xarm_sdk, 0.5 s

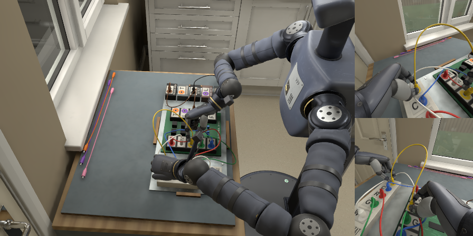R 445 101 76, 11 53 -84, 99 -1 13, 0, tips 14 38 124, 16 58 126, 6 45 63, -10 43 56, -22 42 50. L 527 227 77, -1 -51 -86, -98 15 -8, 0, tips 13 -36 124, 17 -56 126, 7 -45 63, -10 -43 56, -22 -42 51. Base. Camera 445 889 977, 5 -70 -71, -100 -8 1
right.set_servo_cartesian([445.2, 101.4, 75.6, 171.5, -32.0, 94.0])
right.set_gripper_position(0)
right.move_thumb(13.6, 38.3, 124.3)
right.move_index(15.6, 58.4, 126.4)
right.move_middle(6.4, 44.9, 62.7)
right.move_ring(-10.1, 43.2, 55.8)
right.move_little(-22.1, 41.9, 50.5)
left.set_servo_cartesian([527.1, 226.5, 77.3, -174.7, -30.4, -101.6])
left.set_gripper_position(0)
left.move_thumb(12.7, -36.4, 124.4)
left.move_index(16.7, -56.4, 126.2)
left.move_middle(6.5, -44.9, 63.0)
left.move_ring(-10.2, -43.2, 55.9)
left.move_little(-22.3, -42.2, 50.9)
base.move(0.0, 0.0, 0.0)

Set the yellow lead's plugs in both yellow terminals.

right.set_servo_cartesian([444.3, 100.4, 66.2, 171.6, -31.9, 93.9])
right.move_thumb(17.3, 59.6, 116.2)
right.move_index(20.1, 33.3, 115.8)
right.move_middle(6.4, 45.0, 63.4)
right.move_ring(-10.2, 43.3, 56.2)
right.move_little(-21.8, 41.9, 50.4)
left.set_servo_cartesian([526.6, 228.1, 67.2, -174.9, -30.3, -101.5])
left.set_gripper_position(2)
left.move_thumb(17.7, -59.2, 115.5)
left.move_index(20.0, -33.6, 116.4)
left.move_middle(6.5, -44.9, 62.4)
left.move_ring(-10.4, -42.6, 56.4)
left.move_little(-22.0, -42.2, 51.1)
